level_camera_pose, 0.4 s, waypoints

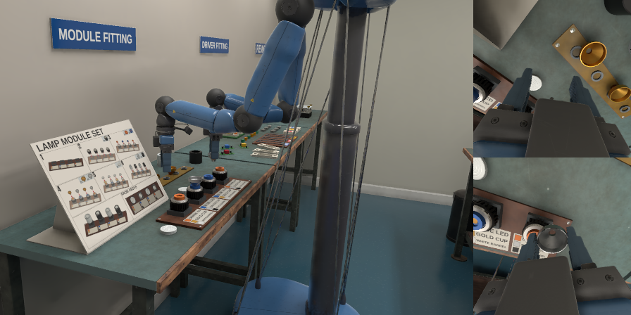R -75 400 1568, -1 100 1, -19 -1 98, 46. L -245 422 1441, 0 100 0, -28 0 96, 62. Base. Camera 1314, 1 25 97, 100 -4 0
R481600642499600501481499598046 L439606610500600500472500596062 B500500500

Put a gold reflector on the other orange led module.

R488599633499600500481500598038 L427610622500600500480500598062
